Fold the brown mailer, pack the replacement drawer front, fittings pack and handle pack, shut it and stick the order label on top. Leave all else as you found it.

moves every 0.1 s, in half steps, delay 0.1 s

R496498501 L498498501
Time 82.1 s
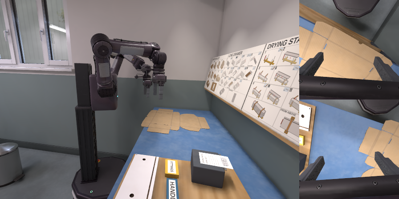C512 R518541452500600500478500598110e445475432 L500557537500600500478500598110e440466590

R496496501 L498496501
R498488501e504488500 L497488503e502490499
R499476503e504476500 L497478503e502478499
R497466503e504466500 L496466501e504468499
R496458501e503460503 L496458501e503462497
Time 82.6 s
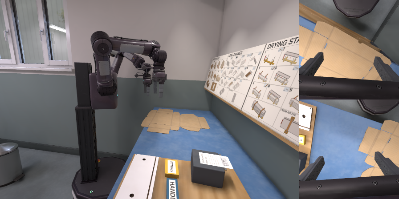C512 R518537452500600500478500598110e445472432 L500553537500600500478500598110e440463590

R496448501e502454506 L498450501e499458498
R496446501e503454508 L498448501e499458496
R498454501e503458503 L496454501e501460497
R498458501e504460500 L497460503e504460499
R499460503e504460500 L499460503e504460499
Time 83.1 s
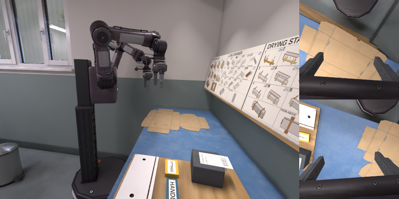C512 R518525452500600500478500598110e445460433 L500540537500600500478500598110e439452590

R499458503e504458500 L498458501e503460497
R496456501e503458501 L496456501e503460497
R496458501e503460501 L496458501e504460499
R496458501e504460500 L496460501e504462499
R496460501e504462500 L498462501e503462497
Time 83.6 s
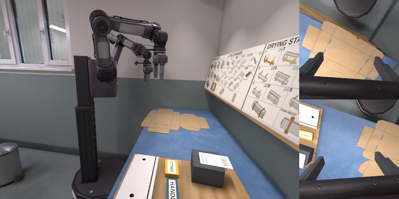C512 R518513452500600500478500598110e445449433 L500529537500600500478500598110e439440590

R497460503e504462500 L499460503e503462497
R499460503e504460500 L497460503e504462499
R496460501e504460500 L496460501e504460499
R496458501e503458501 L496458501e503460497
R496458501e504458500 L496458501e503460497
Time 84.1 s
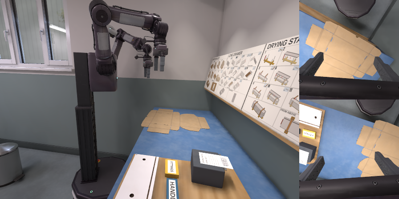C512 R518502452500600500478500598110e445438433 L500518537500600500478500598110e439429590

R496458501e504460500 L498460501e503460497
R497458503e505460502 L498460501e503462497
R499460503e504462500 L497462503e504462499
R498468501e507464495 L497470503e508464499
R496480501e506474493 L497480503e510472498
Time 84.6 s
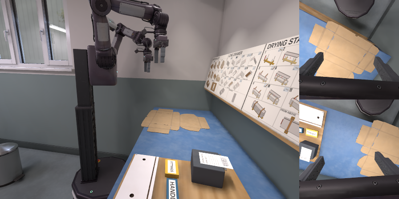C512 R519491452500600500478500598110e445427432 L500507537500600500478500598110e439418590

hold
hold
hold
hold
hold
B500499499
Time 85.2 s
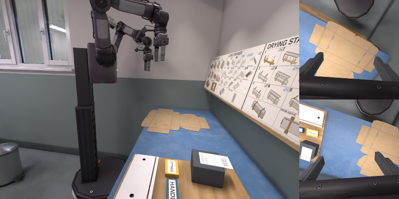C512 R518490452500600500478500598110e445424431 L500506537500600500478500598110e440415590

B502494491
L497498499 B505484477
B508472461
B510462447
B512456438
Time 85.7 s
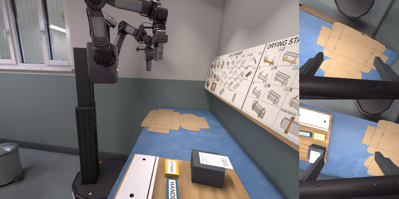C512 R515489437500600499487501599110e443423423 L505505523500600499487501599110e448415582

B513453434
B512452434
B511456439
B510463447
B507473461
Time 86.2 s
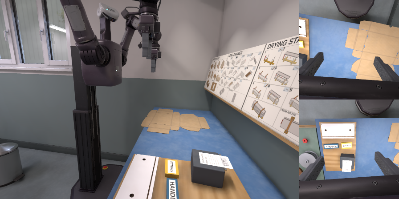C512 R501490386500600501511499599110e427424394 L511506472500600501511499599110e470415547

B504484477
B502495491
hold
hold
hold
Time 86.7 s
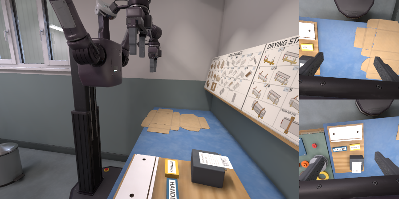C512 R495490378500600500517500599110e420423386 L511505463500600500517500599110e475415535

hold
hold
hold
hold
hold
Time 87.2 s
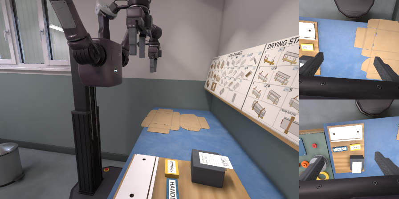C512 R495490376500600501517499599110e420424385 L511506461500600500517500598110e476415534

R498498505 L498498505
L498500501500498500500
L501500497498492501500
R498498501 L508500497494486500500
L513500500492478501500
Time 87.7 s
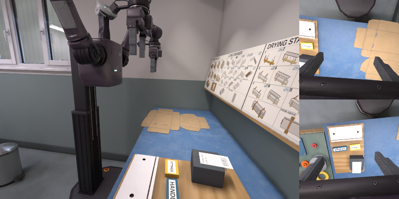C512 R495490376500600500517500599110e420424385 L512506461500600499513501599110e476415534

L516500503491470503500
L522500501489464504500
L525504499487458505500
L530506500487450505500
L535506502486442507500
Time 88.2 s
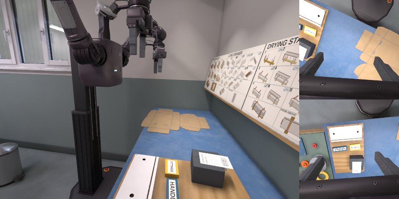C512 R496490377500600500517500599110e420424386 L518507461498599488479511597110e483418540

L541508506485436512500
L547514512484430514500
L553520517485424516500
L555524522485420518500
L558530530487416522500
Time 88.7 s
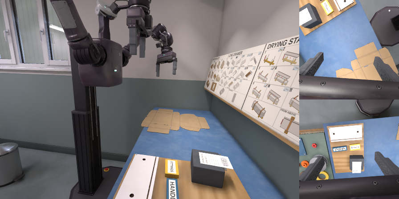C512 R496490377500600500517500599110e420424385 L531511463498596473422515561110e495427550

L561538537488410524500
L562546545488406526500
L561554556490404529500
L559562566492402531500
L553570574495400532500
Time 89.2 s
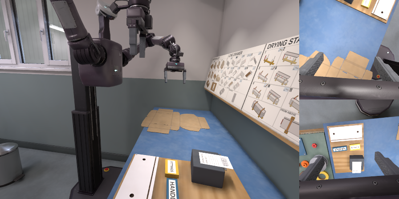C512 R496490377500600500517500599110e420424385 L549524475503593463403493477110e505442563

L548576583497400531500
L540582590497400531500
L530586598499400532500
L521590603501402532500
L512590607504406528500
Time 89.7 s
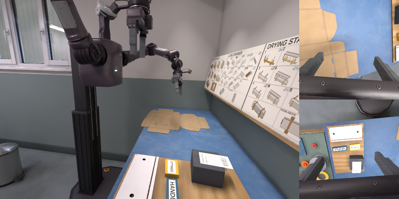C512 R496490377500600500517500599110e420424385 L561546499508594466469470410110e508459577

L502588608505410526500
L491586608509412524500
L482582607510416522500e482552537
L474576603510422520500
L468570599511428517500
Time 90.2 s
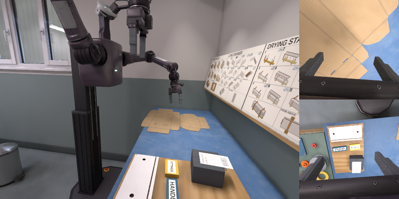C512 R496490377500600500517500599110e420424385 L560571528508598480554479418110e504474589

L468560591512436515500
L465554585513442512500
L464546575512448510500
L466536564510456509500
L469530554509464507500
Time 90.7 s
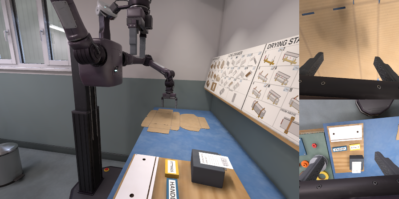C512 R496490377500600500517500599110e420424385 L551586552503600494591495460110e497482596

L474522544508472505500
L481514530507480502500
L487508518504488500500
L492504507
hold
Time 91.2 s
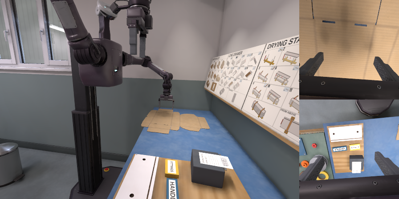C512 R496490377500600500517500599110e420424385 L546591561500600500598500479110e494484599

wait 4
L497496499
hold
hold
hold
R497500497
R495506491502500499500
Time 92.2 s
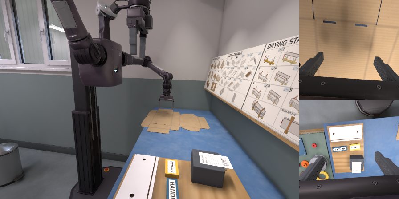C512 R496490377500600500517500599110e420424385 L546591561500600500598500479110e494484599

R489512483503502497500
R486522473502502495500 L497498499
R481532466504500494500
R479544461508500493500
R480558463510500492500
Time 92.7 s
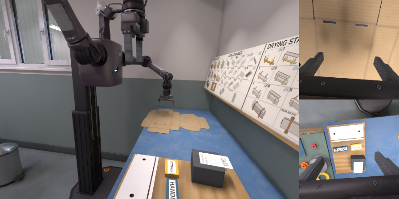C512 R493496371504600504518496598110e416428381 L546591561500600500598500479110e494484599

R481572466510498492500
R485584476511496494500e479566450
R492594490512492493500e485578448
R500604506512488491500e490586450
R508610527512486491500e498592454
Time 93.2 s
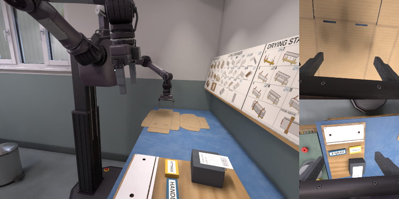C512 R490519364510598515513483598110e409446368 L546591561500600500598500479110e494484599

R518608549514482491500e509598456
R528604569513476489500e522600462
R534598586511472490500e537598467
R537588599508470488500e546594474
R537574612506468487500e553586482
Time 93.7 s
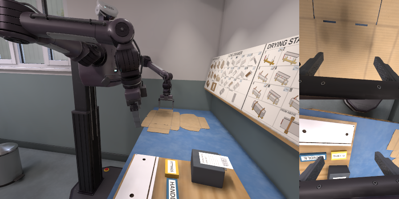C512 R497548381514594530489472595110e412472357 L546591561500600500598500479110e494484599

R535560617506468487500e559582487
R530548617506468487500e564570495
R526536612503468486500e566556501 Le503506501
R519526604501470487500e563544504
R513518593500472487500e560538507
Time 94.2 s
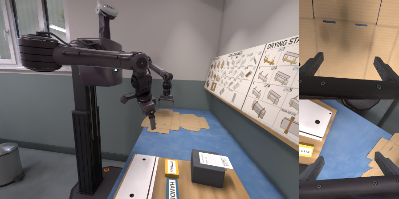C512 R506563413514591538457471586110e428491354 L546591561500600500598500479110e494484599

R508512578498476488500e552526508
R505510564498480490500e544522509
R502506546500486494500e535516508
R500502530500492496500e524510506
R499500513501496497500
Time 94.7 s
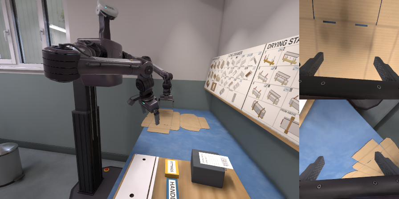C512 R509566431515590540440476576110e441498356 L546591561500600500598500479110e493485599

R497500503
hold
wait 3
R496498500
R495498498
hold
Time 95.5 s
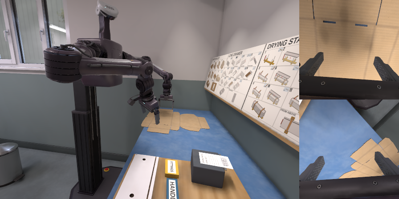C512 R509566432515590541439476575110e442499356 L546591561500600500598500479110e493485599

hold
hold
L501540497500500500481
L502578495500500500480
L500572496
L499546498
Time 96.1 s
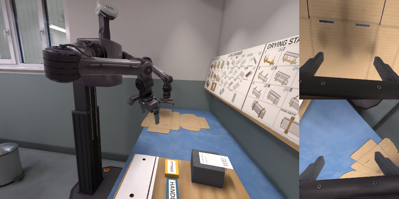C512 R508566431515590541439476575110e441499356 L546600561500600500598500479110e497488597

L498534501
L496528501
L497516499
R498500501 L494512496
R501500502 L489512470
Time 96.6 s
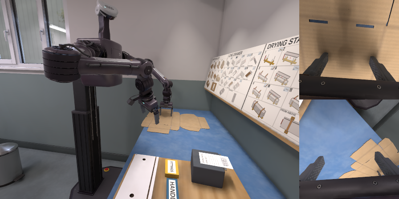C512 R508566431515590541439476575110e441499356 L546608560500600500598500479090e499492594

L481512443
L476512430e524508474
L473512427498498501500e526510471
L474512429e524512472
L474512431e526514467
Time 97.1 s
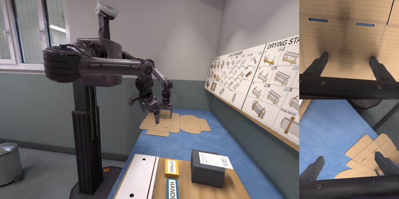C512 R508566432515590541439476575110e442499356 L543608547500600500598500480090e503493590

L476512430
L475512428498500501500
L474512429
L474512429498498501500
L474512429
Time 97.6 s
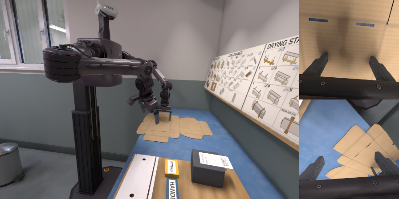C512 R508566432515590541439476575110e442499356 L538608529500600500598500481090e509495582

L476512430
L476512436500500500500
L478512440e521514452
L481512449498500501500e516512458
L484512461e512510468
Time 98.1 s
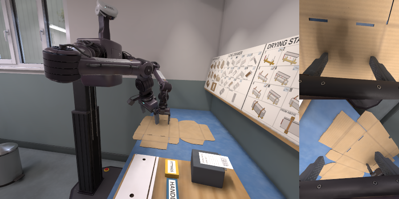C512 R508566432515590541439476575110e442499356 L533608511500600501598500483090e515499571

L488512479498500501500e506510481
L491512493
hold
hold
R509520541501508502484 L471472509493500494491
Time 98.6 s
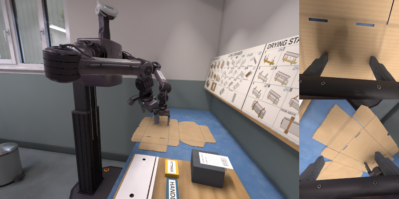C512 R508566432515590541439476575110e442499356 L532608506500600500599500483090e516499567

R519540580501518504466 L448438521486502484481
R521552597504522505500 L439440531475506467500
R518554589503522503460 L428466529468510459470
R511548569501518504460 L433480521469508462500
R508542546503514503461 L445486514476506470500e396510588
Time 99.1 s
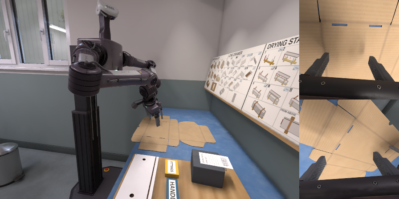C512 R513577449518590540451472583096e455511364 L519598511520596483595476481079e502495590

R508540533503512501500 L453490511482506475500e398512570
R507540531503512501467 L456492508482506475490e409506553
R507540530503514501500 L457492510480506473500e421506536
R504544528501514504500 L455492512479506472500e440510522
R504544528501512504500 L455492512481506471500e460514513
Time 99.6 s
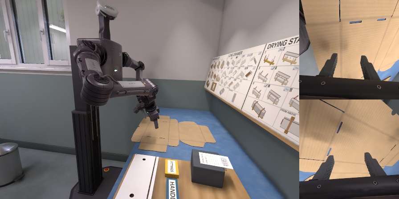C512 R516589460520590540463469588059e460520371 L506595514542583463585450483050e477497608

R506546528503512501486 L454496508480506469500e476526505
R504548522503512501500 L445510506479512461500
R503548518503510501500 L431526504477518451496
R500542513e504514516 L428540501477520444500e493612458
R499534509 L433550497477522443495e469620450
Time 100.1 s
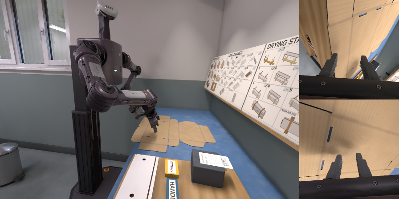C512 R517602467522589539474467591030e462527377 L492597517561557445562422488050e471509607

R501520504 L466544483480518456500e460596455
R496512501 L514530463488510474500e472556470
L543518456497504491500e488526485
L546508462501502502500e504504499
L542498469501500508500e516492503
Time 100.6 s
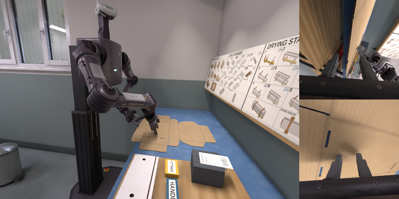C512 R518606469523589539474467591030e462528379 L488607511567526430531405495045e464530597

L542492474502500510500
L529494481
L512498491501500504485
L499494498
L496488501500500500460
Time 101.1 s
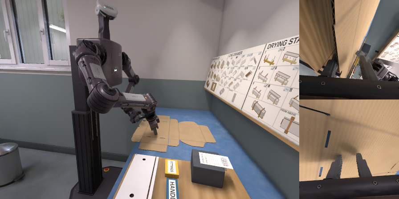C512 R518606469523589539474467591030e463529379 L497606505565531430537407494045e467528598

L496490501500500500460
L498494501500500500460
L502496499499500498463
hold
hold
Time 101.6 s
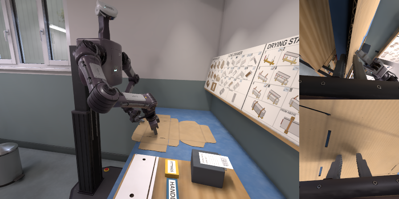C512 R518605469523589538474468591030e463528379 L496605506565531430537407493009e467527599

hold
hold
L506490498505500532500
R494504496503500503493 L511480496510502560500
R493468475509506507500 L515476494511502571500
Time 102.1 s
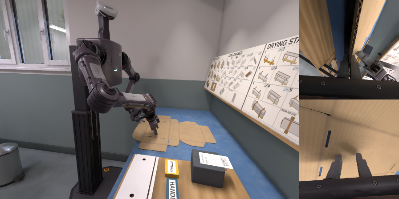C512 R518606469524589539474467591030e463529379 L497603506559542431550414491003e468523601

R488430451517510511485 L512476493511500571500
R486430426521512511500 L507480491511500571500
R477458410521512511480 L504484492511500571500
R471478400521510511500 L506490493511500571500
R467486395519508512497 L509494495512498572500
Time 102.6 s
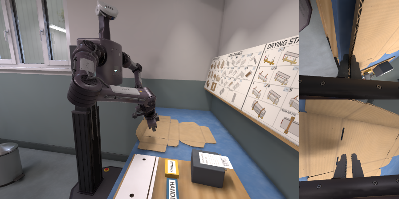C512 R514593451520584551487451586010e451519366 L501597503521575438591461483003e473502608

R461492395519508512500 L506500498510498560500e557512470
R452494400519508512495 L500504500507498542500
R430498426519508512500 L496506501505500524500
R407502458520510514500
R396514496516510515500
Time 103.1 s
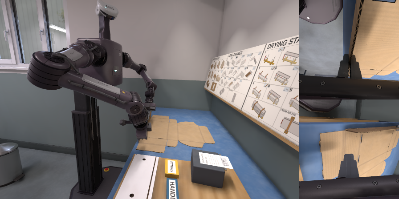C512 R500592426515575564500435576000e431503356 L503597502492582444598498483003e484504603

R400526529513510517500
R434532565509506512500
R476530590504504505500e522546509
R497520572
R502506529
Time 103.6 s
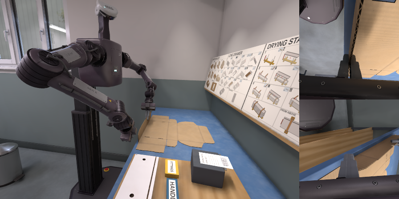C512 R482599440512570570512429569000e426502356 L503597502491582444598498483003e484504603

hold
hold
R527504509
R558510517499502503500
R571506514501502508500
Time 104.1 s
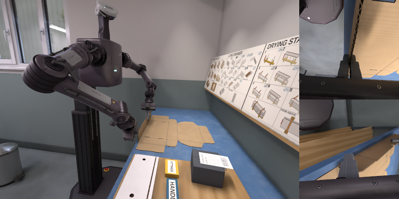C512 R487600443512571570512429570000e428506357 L503597502491582444598498483003e484504603

R570500506502500512500
R566500518502500512500
R562500530500500513500
R548498548502500512500
R532498563502500512500 L494506502500500504500
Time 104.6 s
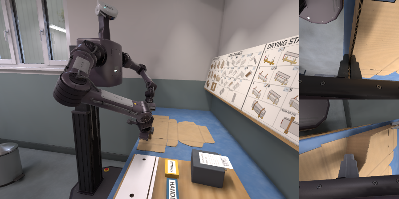C512 R505601449504570571520430568000e443518363 L503597502492582444599499483003e484504603

R509500569500500513500
R490498570500502513500
R469498565502502512500
R456500555502500512500e507514514
R469500531503500508500
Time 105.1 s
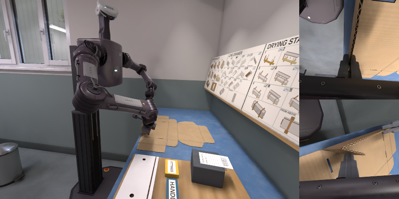C512 R504601467496569572529432567000e452526371 L503597502491582444599499483003e484504603

R491492505500500500500
R506458470498500490500
R522424439496500478500
R538434411495500470500
R549462396495498468500
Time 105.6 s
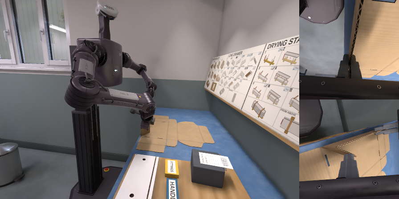C512 R505590460503570571523430568000e449521367 L503597503491582444598499483003e484504603

R560482392493498470500
R572490394492500473500
R580500400492502473500
R584514409491500471500e513492500
R586536421490500474500
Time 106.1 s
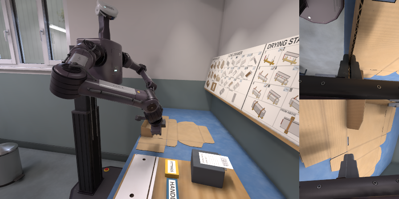C512 R524587431522572566504432573000e442511360 L503597503491582444598499483003e484504603

R585548436490502478500
R551534466493502488500
R515510490
R498500501
hold
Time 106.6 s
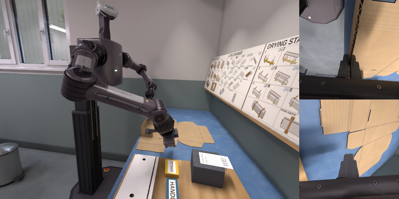C512 R538595420532572562495436577000e448514363 L503597503490582444598500483003e484504603

hold
hold
R499500503
R500500504
hold
hold
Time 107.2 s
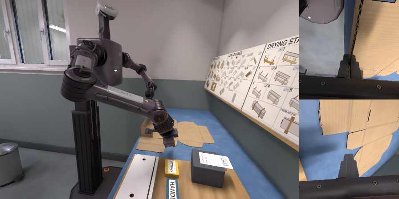C512 R538595420532572562495436577000e448514363 L503597503491582444598499483003e484504603

hold
R503514501 L495492504492500503500
R506532504 L496478506487500505500
R506538511497500499500 L498470507484498504500
R506534515496500500500 L499472509484498504500
R505526524 L498482507
